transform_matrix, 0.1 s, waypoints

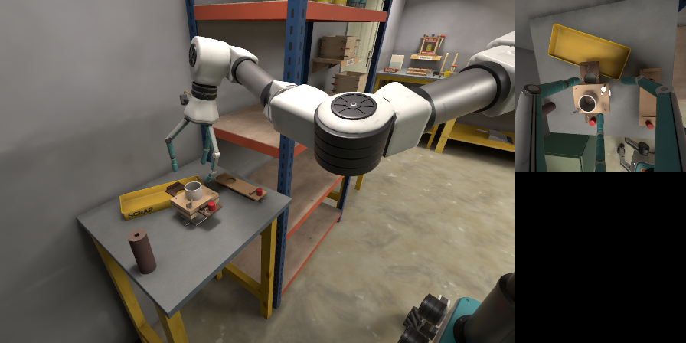R 470 -751 128, 18 -12 -98, -90 38 -21, 94, tips 0 -53 200, 47 27 200, -47 27 200. Base. Camera 724 -187 476, -56 -65 -51, -76 65 0
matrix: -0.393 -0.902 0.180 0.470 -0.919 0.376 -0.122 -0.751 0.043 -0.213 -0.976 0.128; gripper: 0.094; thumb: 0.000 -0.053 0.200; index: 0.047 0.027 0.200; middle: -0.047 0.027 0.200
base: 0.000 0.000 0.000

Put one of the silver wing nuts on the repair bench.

matrix: -0.296 -0.949 0.105 0.470 -0.955 0.291 -0.057 -0.751 0.024 -0.118 -0.993 0.124; gripper: 0.059; thumb: 0.000 -0.033 0.200; index: 0.031 0.017 0.200; middle: -0.031 0.018 0.200
